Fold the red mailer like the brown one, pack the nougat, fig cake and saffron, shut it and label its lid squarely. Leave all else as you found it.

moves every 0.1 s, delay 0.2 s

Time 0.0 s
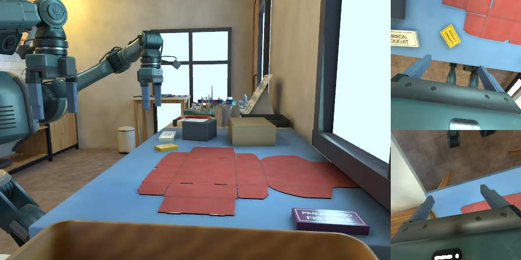C510 R420520419500600499518501598110e372478363 L462523505500600500482500402110e420481565

hold
B505499500
B517495500
B532491499
B545487499
B550485499
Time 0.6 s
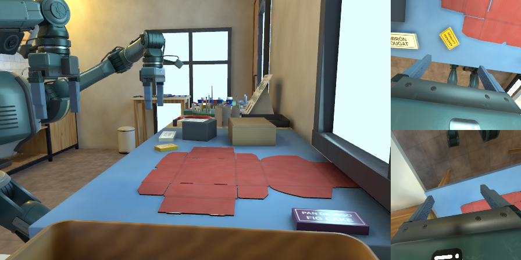C510 R426519416500600499518501598110e378478360 L468523502500600499482500402110e427481562

B550486499
B543488499
B531491500
B514496500
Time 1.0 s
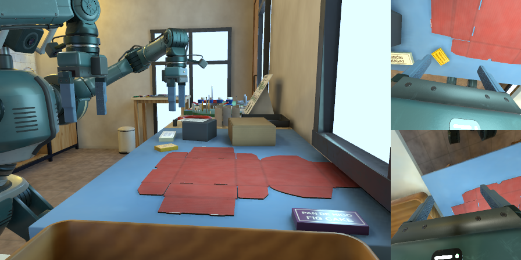C510 R444520407500600499519501598110e393478352 L486523492500600500482500402110e442481554

hold
hold
hold
hold
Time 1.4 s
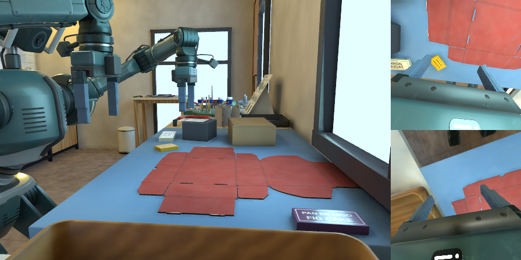C510 R449519404500600499519501598110e401478348 L492523490500600500482500402110e450481550

hold
hold
R500499500 L500499500
R500494500e500494500 L500494500e500494500
R500486500e500486500 L500486500e500486500
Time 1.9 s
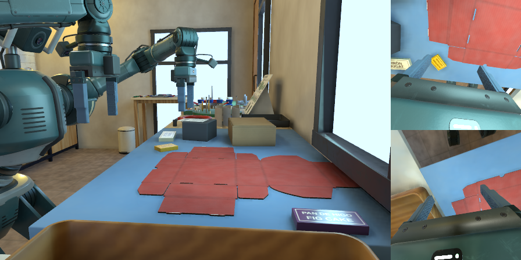C510 R448520404500600499519501598110e400478349 L491523490500600500482500402110e449481550

R500479500e500480500 L500479500e500480500
R500474500e500477501 L500474500e500477499
R500475500e500477501 L500475500e500477499
R500477500e500478500 L500477500e500478499
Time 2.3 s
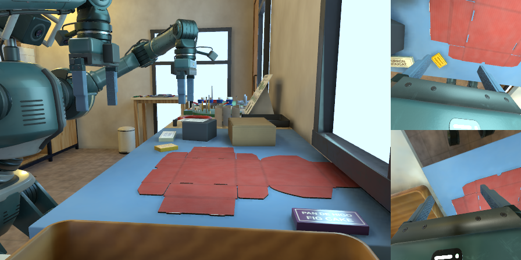C510 R449512404500600499519501598110e400473349 L491516490500600500482500402110e449476550

R500479500e500479500 L500479500e500479500
R500479500e500479500 L500479500e500479500
R500480500e500480500 L500480500e500480500
R500481500e500480500 L500481500e500480500
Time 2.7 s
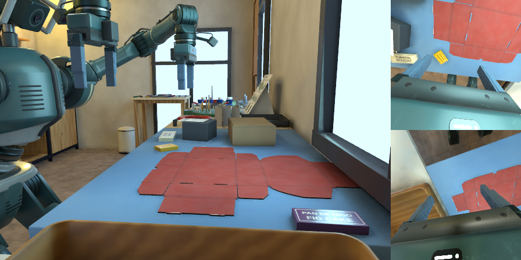C510 R449502404500600499519501598110e400463349 L491506490500600500482500402110e449466550

R500483500e500481499 L500483500e500481500
R500487500e500482499 L500487500e501482501
hold
L500500500
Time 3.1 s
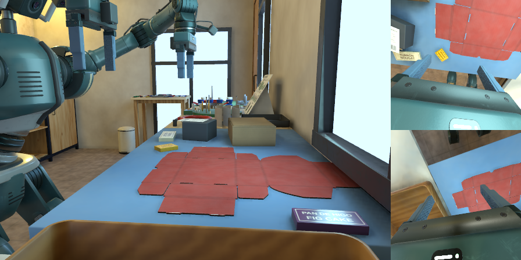C510 R449494404500600499519501598110e400454349 L491498490500600500482500402110e449458550

hold
hold
hold
hold
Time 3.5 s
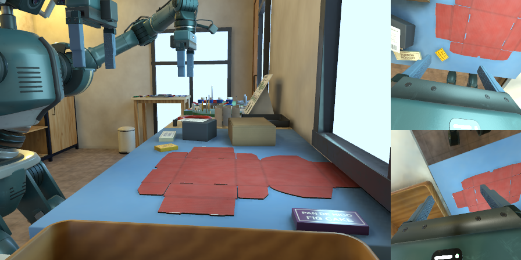C510 R449494404500600499519501598110e400452348 L491497490500600500482500402110e450456550

L501500499500501499500
L502500498500503498500
L504500497501505496500
L507501495502507494500
L509501492502510493500
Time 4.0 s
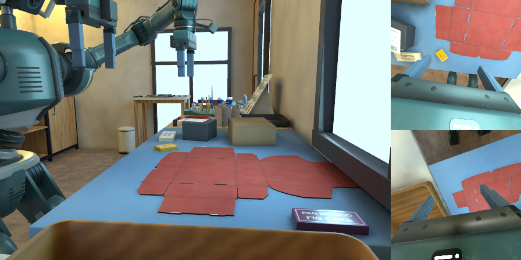C510 R449494404500600499519501598110e400452349 L492497489501600500480500402110e450455550

L511501490503513491500e500495494
L513500489504516488500e499493493
L514499487505519486500e500493492
L515498483506522485500e501494491
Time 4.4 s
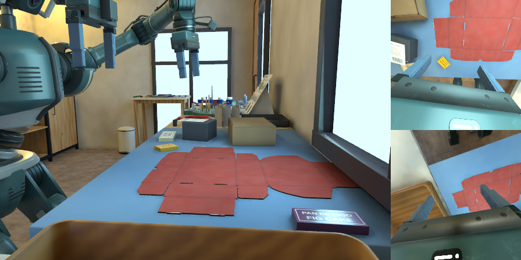C510 R449494404500600499519501598110e400452349 L496498486512599502466506406110e450454548

L517496480508525483500e500493489
L517495477510528482500e500493488
L517492474512531480500e500493487
L516490470515533478500e500492486
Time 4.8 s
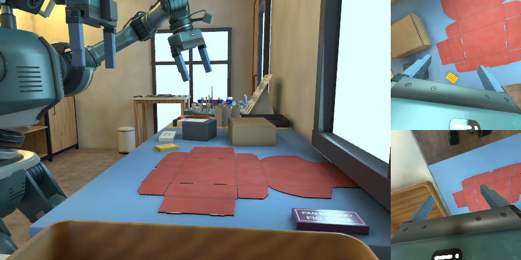C510 R449494404500600499519501598110e400452349 L503497478538592504439529426110e450451543

L513488468518534477500e499492485
L510486466520534476500e499492485
L507486466522533475500e499492485
L504486467523531475500
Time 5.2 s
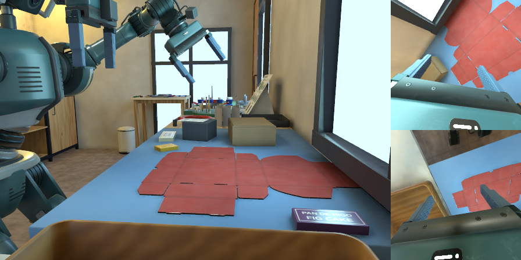C510 R449494404500600499519501598110e400452349 L509493467563577499427559466110e450448538

L501486469523528475500
L499486472522526474500
L498485475521523474500e499498494
L498483481519520475500e501501499
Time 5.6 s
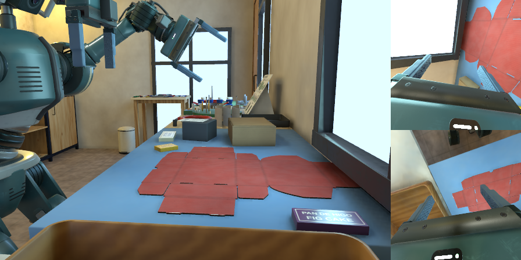C510 R449494404500600499519501598110e400452349 L511487453585551487452585521110e449445532

L498482485516518475500e501502504
L497480490514517474500e501505510
L497477495513516475500e502509517
L497475498512516475500e502512524
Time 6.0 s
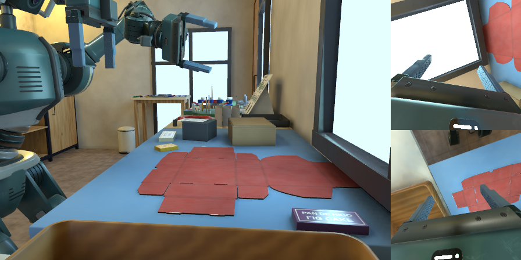C510 R449494404500600499519501598110e400452349 L510478443593519468503582558110e449445532

L496473502512516474500e502515529
L492475504515516472500e500518533
L487477503518517471500e498520536
L481485500521520470500e495521536
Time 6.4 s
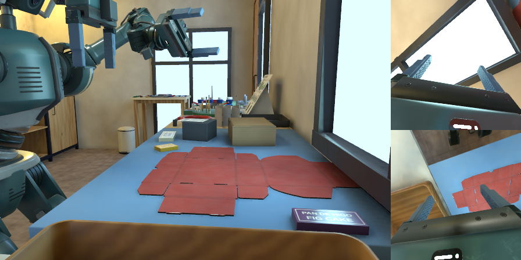C510 R449494404500600499519501598110e400452349 L509469443587496450540563566110e450449540

L474496496524522471500e494519532
L469509492525522475500e494516524
L467519489525522480500e495511517
L468528490525521484500e497508511
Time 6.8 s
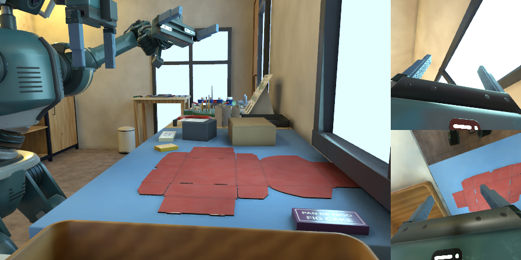C510 R449494404500600499519501598110e400452348 L501463443564483425577516562110e448457555

L469533493526520487500e498506508
L471538498526519489500
L472541503526519490500
L476542510527518491500e498503504
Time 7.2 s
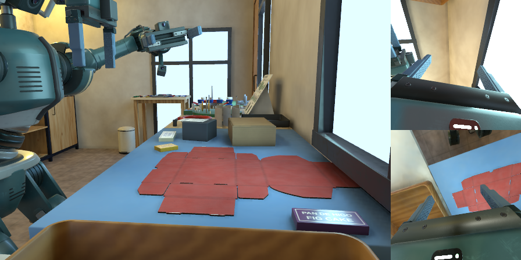C510 R449494404500600499519501598110e400452348 L486476439532507405592472529110e446461561

L479542516527517492500
L483542522527516492500
L486539526526515492500e499502503
L490536530525513493500e499503503
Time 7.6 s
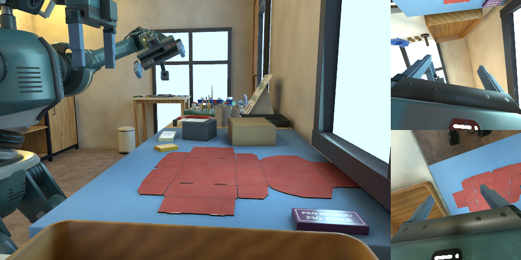C510 R449494404500600499519501598110e400452349 L477492442513537408590456495110e445462563

L493534534525512494500e499503503
L496530536524511495500e499502503
L498526537523510495500e499501502
L499523538522509496500e499500502
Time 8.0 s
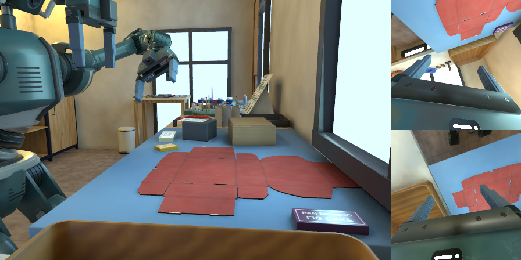C510 R449494404500600499519501598110e400452349 L472508455502568427580456460110e445463564

L501519537521507496500e499501502
L502515537520506497500e499501501
L502512536519506498500e499501501
L503509533517505498500e499500502
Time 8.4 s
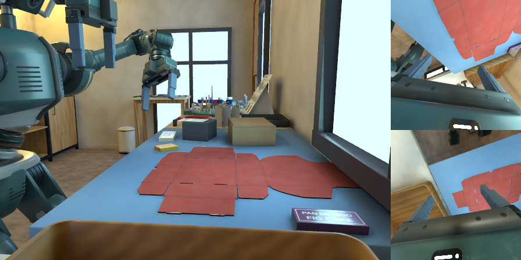C510 R449494404500600499519501598110e400452348 L472518471499588453571468438110e444464565

L503507531516504498500e500500501
L503505528514504498500e499499501
L502503525512503499500e499501501
L502501522511502499500e500501500
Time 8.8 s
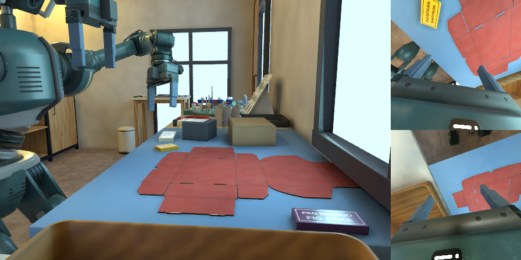C510 R449493404500600499519501598110e400452349 L473522486499597477565483426110e444464566

L502500518509502499500e500501500
L501500515508501500500
L501500512506501500500
L501500508504501500500
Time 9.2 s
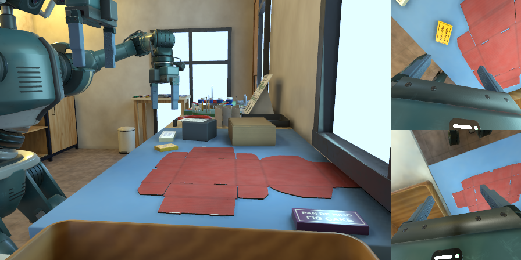C510 R449494404500600499519501598110e400452349 L474523495500600493562495422110e443465567

L501500504502500500500
hold
hold
R501501501500502500490 L499500497500499500460
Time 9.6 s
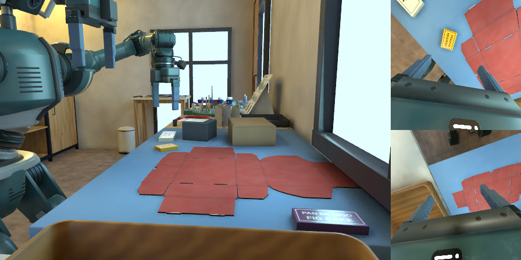C510 R449494404500600499519501598110e400452349 L474523499500600500561500421110e443464567

R510508504500513500500 L494501485500491500460
R520516507500527500500 L490504471500483500460
R529524509500539500500e519496515 L488514462500475499460
R535528511500546500500e522496519 L487525461500470499460
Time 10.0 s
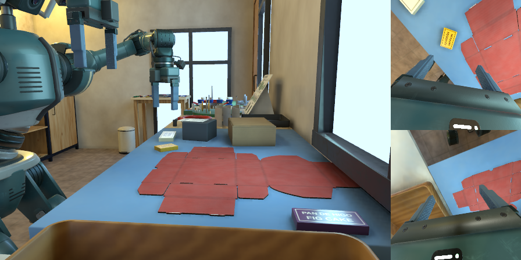C510 R450495405500600499526501597101e401452349 L473523496500600500566500424096e444464565

R537529513500549500500e525498522 L488538465500468500460
R537530513500550499500e526500524 L490546469500468500460
R537529513500550499500e525501525 L492542476499473499460
R537529513500550499500e526504527 L493533482499479499460
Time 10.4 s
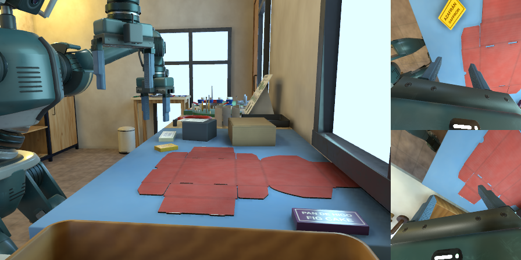C510 R466508410499600499585501553100e414451360 L467536479500600501593500463055e455463547

R537529513500550499500e526507528 L496518491499488500460
R537529513500550499500e525509529 L499506497500496500467
R536529513501549499500e525512531
R537530514501550499500
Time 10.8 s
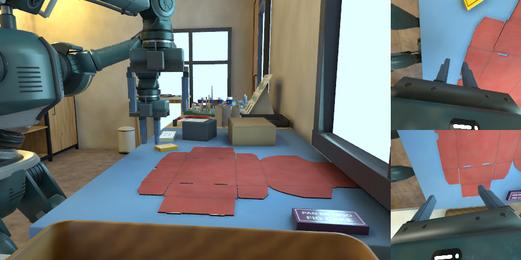C510 R480519415499600499600501490100e422452369 L465548472500600500599500487024e458465541

R537529513500550500500
R537529513500550500500
R536529513500550499500e523535533
R536529513500549499500
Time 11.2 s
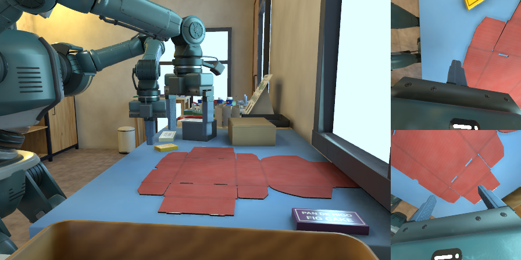C510 R498533421499600500560500420100e436463387 L465548472500600500599500488000e458465541

R530525511500542499500
R523519508500532500500
R513511504500519500500 L500500500
hold
